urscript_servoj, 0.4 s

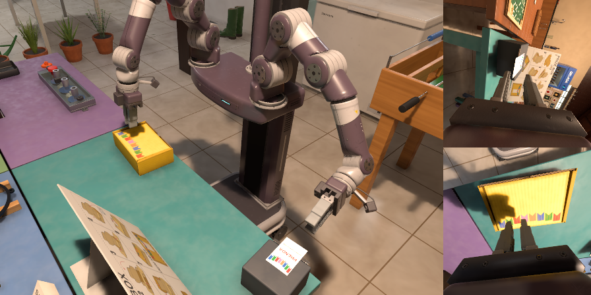R joints -18 36 -2 110 -3 31 21, 456 -63 126, 9 -1 -100, 0 100 -1, 18. L joints 87 20 84 44 -91 -68 -56, 287 593 102, 94 14 -32, 32 5 95, 30. Torso joints 643. Base. Camera 813 880 765, -49 -62 -61, -79 61 2
servoj([-0.3221, 0.6230, -0.0274, 1.9197, -0.0605, 0.5463, 0.3719]) # right
rq_move(206) # right
servoj([1.5237, 0.3427, 1.4654, 0.7708, -1.5887, -1.1942, -0.9711]) # left
rq_move(174) # left
set_torso([0.643])
set_base([0.000, 0.000, 0.0000])

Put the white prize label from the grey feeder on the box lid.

servoj([-0.3211, 0.6219, -0.0270, 1.9214, -0.0597, 0.5447, 0.3704]) # right
servoj([1.3989, 0.5491, 1.4303, 0.6405, -1.3830, -1.2197, -1.0454]) # left
set_base([0.000, 0.000, 0.0001])
